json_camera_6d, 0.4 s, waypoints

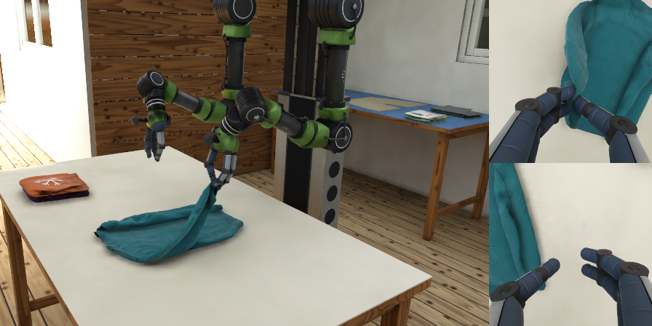R -297 -27 1521, -10 96 24, -52 -26 81, 26, tips 0 -22 145, 12 21 146, -12 21 146. L -76 51 1273, -18 98 11, -76 -21 62, 0, tips 0 9 145, 12 -2 147, -12 -3 146. Base. Camera 609, 3 -95 -30
{"right": {"position": [-0.297, -0.027, 1.521], "rotation": [-0.846, 0.045, -0.531, -0.523, -0.261, 0.811], "gripper": 0.026, "thumb": [0.000, -0.022, 0.145], "index": [0.012, 0.021, 0.146], "middle": [-0.012, 0.021, 0.146]}, "left": {"position": [-0.076, 0.051, 1.273], "rotation": [-0.624, -0.030, -0.781, -0.760, -0.208, 0.616], "gripper": 0.000, "thumb": [0.000, 0.009, 0.145], "index": [0.012, -0.002, 0.147], "middle": [-0.012, -0.003, 0.146]}, "base": [0.000, 0.000, 0.000]}

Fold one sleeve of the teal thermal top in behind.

{"right": {"position": [-0.297, -0.027, 1.521], "rotation": [-0.846, 0.045, -0.531, -0.523, -0.261, 0.811], "gripper": 0.027, "thumb": [0.000, -0.022, 0.145], "index": [0.012, 0.021, 0.146], "middle": [-0.012, 0.021, 0.146]}, "left": {"position": [-0.101, 0.065, 1.334], "rotation": [-0.596, 0.027, -0.803, -0.796, -0.154, 0.585], "gripper": 0.000, "thumb": [0.000, -0.014, 0.132], "index": [0.012, 0.016, 0.137], "middle": [-0.012, 0.015, 0.137]}, "base": [0.000, 0.000, 0.000]}
